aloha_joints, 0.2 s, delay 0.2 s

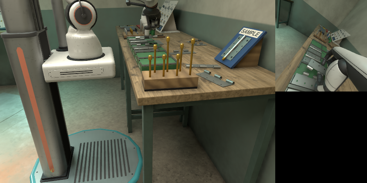R joints -14 -4 139 50 50 -124, 399 250 905, 1 9 -100, 20 98 9, 23, tips 24 37 155, 25 98 157, 9 64 88, -15 61 80, -31 60 72. Torso joints 471. Base. Camera 165 -906 1118, 13 89 -43, 99 -16 -2
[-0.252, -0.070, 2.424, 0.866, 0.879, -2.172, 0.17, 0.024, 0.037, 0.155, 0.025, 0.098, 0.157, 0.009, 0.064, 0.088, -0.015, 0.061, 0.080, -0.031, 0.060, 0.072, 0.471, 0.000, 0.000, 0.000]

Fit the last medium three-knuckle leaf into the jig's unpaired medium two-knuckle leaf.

[-0.250, 0.009, 2.417, 0.811, 0.995, -2.375, 0.06, 0.025, 0.054, 0.149, 0.028, 0.079, 0.148, 0.009, 0.064, 0.088, -0.015, 0.061, 0.079, -0.031, 0.060, 0.072, 0.471, 0.000, 0.000, 0.000]
